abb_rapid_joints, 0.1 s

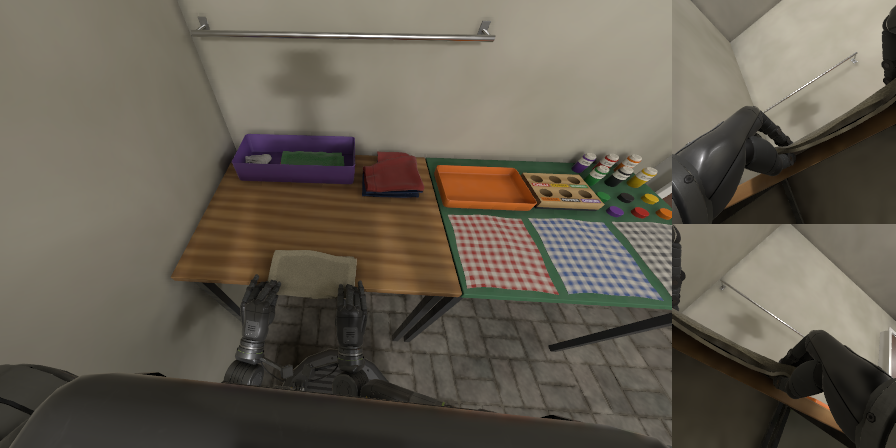R joints 3 14 -77 78 -112 -82 122, 316 10 795, 96 10 -27, 27 0 96, 3, tips 15 33 125, 21 52 126, 1 50 127, -13 48 122, -27 89 109. L joints -30 13 -13 90 17 56 -9, 309 198 795, 96 -10 -27, -27 0 -96, 3, tips 16 -32 125, 22 -50 126, 9 -51 127, -13 -47 122, -28 -88 110. Torso joints 334. Base. Head 5 52. Camera 69 8 1418, 60 5 -79, 9 -100 0
T_ROB_R: MoveAbsJ [3.1,13.7,-76.7,77.9,-112.2,-81.8,122.4], vmax, fine, tool0;
T_ROB_R: g_MoveTo 2.6;
T_ROB_R: Set_thumb [14.5,33.4,125.2];
T_ROB_R: Set_index [21.2,51.7,126.1];
T_ROB_R: Set_middle [1.2,50.4,126.7];
T_ROB_R: Set_ring [-12.9,48.4,121.8];
T_ROB_R: Set_little [-27.4,88.8,109.1];
T_ROB_L: MoveAbsJ [-30.3,13.4,-13.3,89.6,17.0,56.0,-8.9], vmax, fine, tool0;
T_ROB_L: g_MoveTo 3.4;
T_ROB_L: Set_thumb [15.8,-32.1,125.2];
T_ROB_L: Set_index [21.9,-50.0,125.6];
T_ROB_L: Set_middle [8.8,-51.0,126.8];
T_ROB_L: Set_ring [-12.6,-47.5,122.0];
T_ROB_L: Set_little [-28.1,-88.2,109.5];
Set_torso [334.0];
Set_base [0.0,0.0,0.0];
Set_head [5.0,51.9];

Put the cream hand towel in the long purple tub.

T_ROB_R: MoveAbsJ [3.1,13.7,-76.7,77.9,-112.1,-81.8,122.4], vmax, fine, tool0;
T_ROB_R: g_MoveTo 0.0;
T_ROB_R: Set_thumb [19.2,71.7,106.6];
T_ROB_R: Set_index [18.7,30.1,116.2];
T_ROB_R: Set_middle [5.5,37.6,119.9];
T_ROB_R: Set_ring [-12.6,47.4,121.2];
T_ROB_R: Set_little [-27.6,86.9,110.1];
T_ROB_L: MoveAbsJ [-30.4,13.4,-13.3,89.9,17.1,55.6,-8.9], vmax, fine, tool0;
T_ROB_L: g_MoveTo 0.0;
T_ROB_L: Set_thumb [19.6,-70.4,107.3];
T_ROB_L: Set_index [18.2,-28.4,115.6];
T_ROB_L: Set_middle [4.7,-38.0,119.8];
T_ROB_L: Set_ring [-12.3,-47.2,121.1];
T_ROB_L: Set_little [-27.5,-87.8,109.9];
Set_base [0.1,0.0,0.0];
